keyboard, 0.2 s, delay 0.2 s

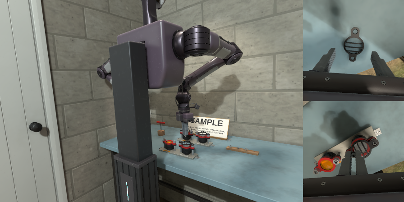R 176 313 989, 0 100 -1, 41 0 -91, 8. L -119 377 1141, 0 100 0, 30 0 -95, 74. Base. Camera 439, -1 11 99, 100 7 0

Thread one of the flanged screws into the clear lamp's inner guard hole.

R> a6 f1 q3 x3 L> s1
